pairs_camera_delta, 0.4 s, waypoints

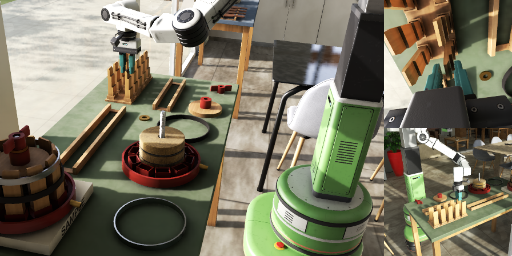R -250 -226 1590, -6 88 47, 98 15 -14, 24. Base. Camera 692, 7 -88 -47

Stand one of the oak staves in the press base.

position x=+0 y=+10 z=+6 grip=-24 | base forward=+0 left=+0 turn_left=+0.0
